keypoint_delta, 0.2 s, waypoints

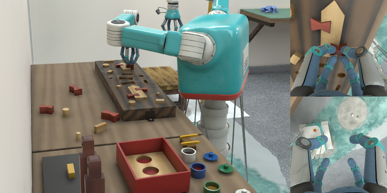R 158 418 2074, 2 100 0, 95 -2 31, 60, tips 0 -36 123, 36 0 123, 0 37 123, -37 0 124. L -60 511 1808, 0 100 -1, 35 1 94, 15, tips 0 15 123, 17 0 123, 0 -14 124, -15 0 124. Base. Camera 599, 1 36 93, 100 -3 0

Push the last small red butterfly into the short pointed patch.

R501499501503500500495501497t500500500i501500501m500500500r500500500 L500502500500500489500500511t500495500i495500500m500506500r506500500
